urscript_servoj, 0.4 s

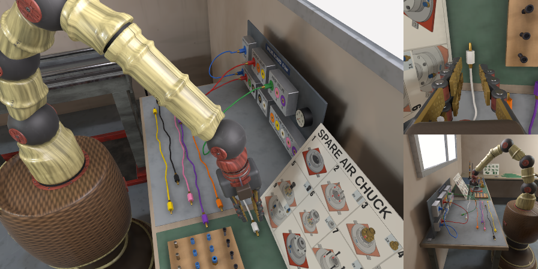R joints 44 17 28 90 8 34 52, 494 -423 825, 18 -7 -98, -96 20 -19, 27. Torso joints 89. Base. Camera 256 -801 1506, 24 71 -66, 91 -40 -9
servoj([0.7751, 0.2906, 0.4918, 1.5751, 0.1355, 0.6011, 0.9018])
rq_move(203)
set_torso([0.089])
set_base([0.000, 0.000, 0.0000])

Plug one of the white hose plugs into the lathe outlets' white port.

servoj([0.7709, 0.2948, 0.4983, 1.5764, 0.1320, 0.5814, 0.9107])
